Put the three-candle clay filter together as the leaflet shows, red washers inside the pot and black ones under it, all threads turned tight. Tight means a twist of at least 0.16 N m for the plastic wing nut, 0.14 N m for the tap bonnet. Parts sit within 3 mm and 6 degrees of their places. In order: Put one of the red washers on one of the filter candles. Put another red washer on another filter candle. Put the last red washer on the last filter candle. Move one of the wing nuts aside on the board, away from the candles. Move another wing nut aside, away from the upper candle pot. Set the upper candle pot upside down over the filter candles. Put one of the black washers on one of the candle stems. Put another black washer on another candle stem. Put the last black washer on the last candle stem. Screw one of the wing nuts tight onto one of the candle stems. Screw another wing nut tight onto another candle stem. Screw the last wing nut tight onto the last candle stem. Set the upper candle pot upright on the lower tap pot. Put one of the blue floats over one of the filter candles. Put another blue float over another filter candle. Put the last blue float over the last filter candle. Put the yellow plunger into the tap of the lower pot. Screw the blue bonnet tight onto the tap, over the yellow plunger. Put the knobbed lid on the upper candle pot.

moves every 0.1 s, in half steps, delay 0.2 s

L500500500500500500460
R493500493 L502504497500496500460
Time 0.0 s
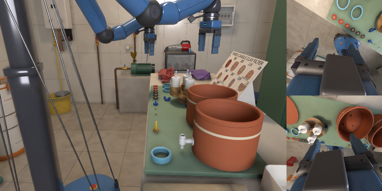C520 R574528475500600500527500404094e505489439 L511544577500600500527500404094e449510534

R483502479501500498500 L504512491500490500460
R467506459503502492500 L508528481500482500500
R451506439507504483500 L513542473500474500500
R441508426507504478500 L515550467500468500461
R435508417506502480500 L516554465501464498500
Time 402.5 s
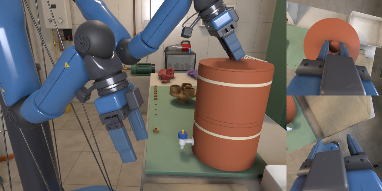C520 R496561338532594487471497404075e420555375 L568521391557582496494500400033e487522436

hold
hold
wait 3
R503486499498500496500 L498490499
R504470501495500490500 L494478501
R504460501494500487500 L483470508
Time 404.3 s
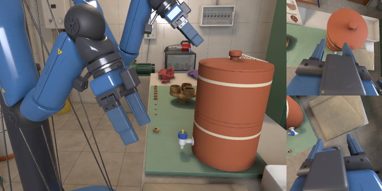C520 R497551338542589482470495405075e421555374 L543513412570571488488495401056e472540448

L480540592505498503500
L483548592506498509500
L484552590505498510500
L484554590506498513500
L484554590507498514500
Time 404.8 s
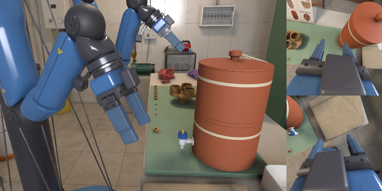C520 R497551338542589482470495405075e421555374 L536522438570571491488499401056e462549466

L484552590506498516500
L484552590506498516500
L482552589506498516500
L482552589506498516500
L484550583505498518500
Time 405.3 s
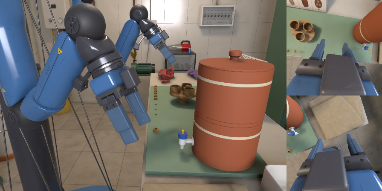C520 R497551338542589482470495405075e421555374 L532537463559580495489502401056e451554479

L485546574503500517500
L487534556502500511500
L493520536501500506500
L496510517502500504500
hold
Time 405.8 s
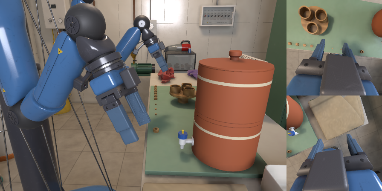C520 R497551338542589482470495405075e421555374 L527550484547588498489504401056e443555483

hold
hold
hold
L502500501
R502500501
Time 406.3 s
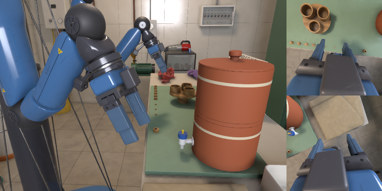C520 R497551338542589482470495405075e421555374 L527551486546589499489505401056e443555484

hold
R500500500
hold
hold
hold
hold
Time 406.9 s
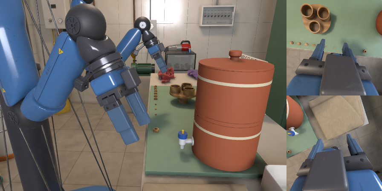C520 R497551338542589482470495405075e421555374 L527551486546589499489505401056e443555484

hold
hold
hold
hold
hold
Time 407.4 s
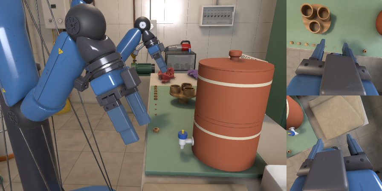C520 R497551338542589482470495405075e421555374 L527551486546589499489505401056e443555484

done
